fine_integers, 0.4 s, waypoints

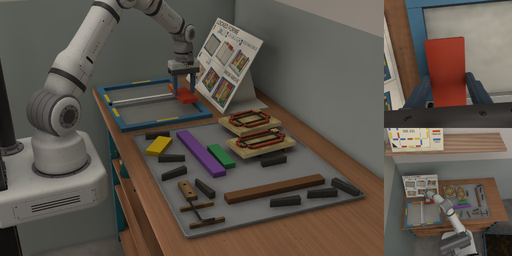R 569 326 65, -1 -1 -100, -100 2 1, 57. Base. Camera -35 -1199 692, 35 83 -43, 92 -39 -1
56945,32562,6494,21910,-22364,1,5720,0,0,0

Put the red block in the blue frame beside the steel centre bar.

56987,32573,3576,21927,-22382,12,5120,-1,-3,0
